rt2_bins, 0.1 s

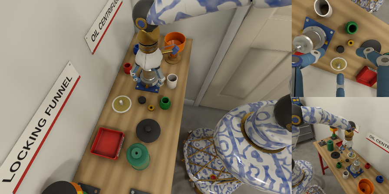R 470 -209 181, 0 0 -100, 33 94 0, 74, tips 0 -45 146, 39 23 147, -39 22 147. Base. Camera 474 164 665, 3 -51 -86, -100 4 -6

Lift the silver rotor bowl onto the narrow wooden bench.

0 128 113 140 128 128 125 123 128 128 128 128 128 128 128 128 128 128 128 128
